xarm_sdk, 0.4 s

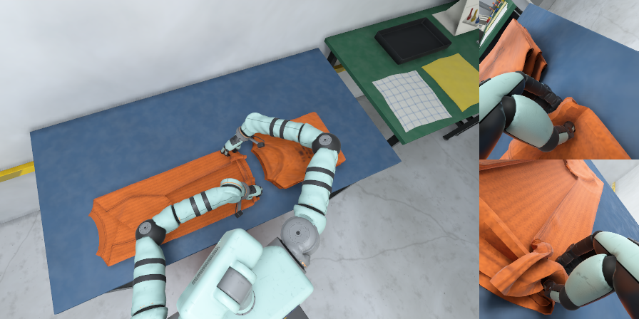R 539 -290 814, 1 0 -100, 19 98 0, 10, tips 14 32 101, 17 52 103, 3 56 103. L 326 -251 814, 1 -1 -100, 18 98 -1, 12, tips 14 -31 101, 17 -52 103, 4 -57 104. Base. Camera 159 2 1821, 30 -28 -91, -57 -82 6
right.set_servo_cartesian([538.9, -290.2, 813.6, -180.0, 0.4, 168.9])
right.set_gripper_position(102)
right.move_thumb(14.0, 31.7, 101.4)
right.move_index(17.1, 51.8, 103.4)
right.move_middle(3.4, 56.2, 103.5)
left.set_servo_cartesian([326.2, -251.4, 813.9, -179.6, 0.4, 169.4])
left.set_gripper_position(123)
left.move_thumb(13.6, -30.7, 101.3)
left.move_index(17.0, -52.5, 103.3)
left.move_middle(3.7, -57.5, 103.7)
base.move(0.0, 0.0, 0.0)

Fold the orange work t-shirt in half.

right.set_servo_cartesian([539.4, -288.5, 809.5, -179.8, 0.2, 168.9])
right.set_gripper_position(280)
right.move_thumb(12.8, 20.1, 104.7)
right.move_index(18.1, 58.5, 105.4)
right.move_middle(3.4, 58.2, 104.9)
left.set_servo_cartesian([326.3, -248.5, 809.4, -179.8, 0.3, 169.3])
left.set_gripper_position(280)
left.move_thumb(12.6, -20.2, 104.4)
left.move_index(18.0, -58.3, 105.0)
left.move_middle(3.6, -59.9, 105.0)
